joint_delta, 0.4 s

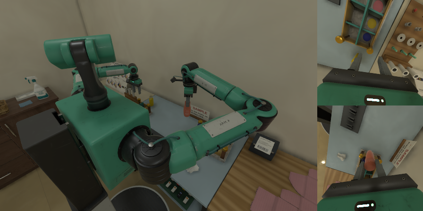R joints 95 26 -81 104 -84 99 -46, 535 -54 283, 1 1 -100, 83 56 1, 32. L joints 93 74 -95 104 90 -87 40, 538 464 181, 2 0 -100, -17 98 0, 49. Torso joints 658. Base. Camera -91 -458 772, 57 60 -56, 70 -71 -6

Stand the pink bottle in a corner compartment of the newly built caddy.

R490631514544501513442468 L500500500500500500499500 B500500500
